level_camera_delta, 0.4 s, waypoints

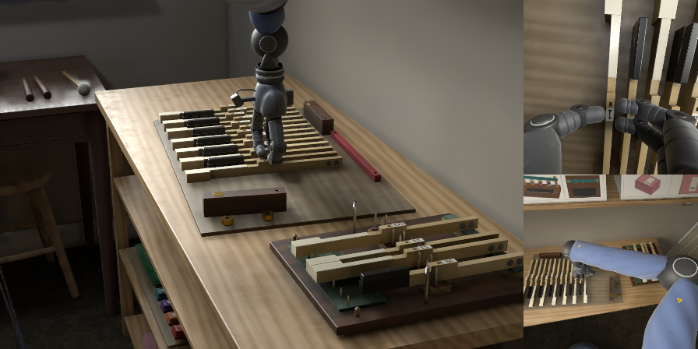R 13 675 1779, 0 100 0, -24 0 97, 14, tips 0 -19 158, 15 17 160, -15 17 160. Base. Camera 714, 0 37 93, 100 1 0

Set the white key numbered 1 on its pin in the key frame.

R500501500500500500491t500505500i500495500m500495500 B500500500
